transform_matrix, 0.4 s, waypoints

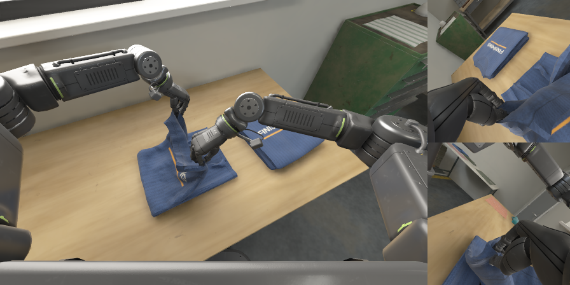R 372 36 987, -10 22 -97, -40 88 24, 0, tips 12 29 104, 18 41 105, 4 39 105, -10 38 103, -24 40 92. L 561 122 987, -10 21 -97, -40 89 23, 0, tips 13 -35 105, 19 -44 106, 3 -41 105, -11 -38 102, -23 -40 91. Base. Head 0 54. Camera 127 2 1429, 58 0 -82, 0 -100 0
right matrix: -0.909 -0.405 -0.097 0.372 -0.416 0.883 0.217 0.036 -0.002 0.237 -0.971 0.987; gripper: 0.000; thumb: 0.012 0.029 0.104; index: 0.018 0.041 0.105; middle: 0.004 0.039 0.105; ring: -0.010 0.038 0.103; little: -0.024 0.040 0.092
left matrix: -0.909 -0.404 -0.099 0.561 -0.416 0.885 0.208 0.122 0.004 0.231 -0.973 0.987; gripper: 0.000; thumb: 0.013 -0.035 0.105; index: 0.019 -0.044 0.106; middle: 0.003 -0.041 0.105; ring: -0.011 -0.038 0.102; little: -0.023 -0.040 0.091
base: 0.000 0.000 0.000
head: 0.001 0.950

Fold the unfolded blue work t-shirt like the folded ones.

right matrix: -0.909 -0.392 -0.140 0.391 -0.416 0.852 0.319 0.006 -0.005 0.348 -0.937 0.948; thumb: 0.017 0.063 0.085; index: 0.015 0.020 0.093; middle: 0.004 0.030 0.099; little: -0.023 0.039 0.092
left matrix: -0.909 -0.394 -0.133 0.579 -0.416 0.862 0.289 0.093 0.001 0.319 -0.948 0.948; thumb: 0.018 -0.071 0.082; index: 0.015 -0.020 0.094; middle: 0.004 -0.032 0.100
